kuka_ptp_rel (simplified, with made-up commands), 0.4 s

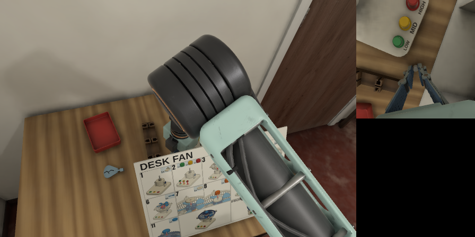R joints -34 58 -24 102 45 30 36, 494 124 26, -1 0 -100, -83 -56 1, 16. Torso joints 442. Base. Camera 124 242 807, 56 -16 -81, -21 -98 4

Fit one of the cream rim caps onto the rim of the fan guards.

PTP_REL {A1 -3.17, A2 -6.77, A3 -7.20, A4 -1.29, A5 -4.61, A6 9.72, A7 2.36}
GRIP(0.0)
